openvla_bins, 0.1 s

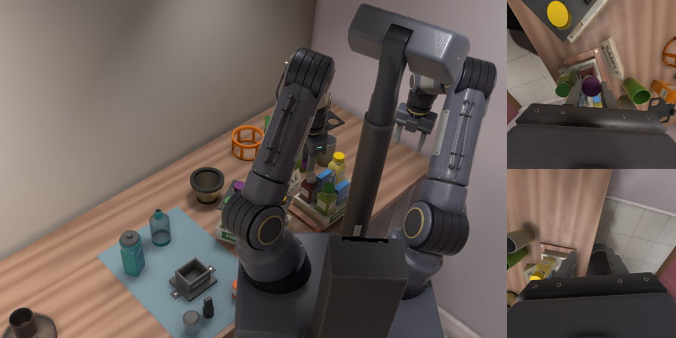R 466 -77 1760, -3 73 68, 88 35 -33, 58. L 156 -18 1698, -4 73 68, -35 -65 67, 33. Base. Camera 2092, 4 -73 -68

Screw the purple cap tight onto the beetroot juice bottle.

128 128 128 128 128 128 134 130 128 128 128 128 128 65 128 128 128
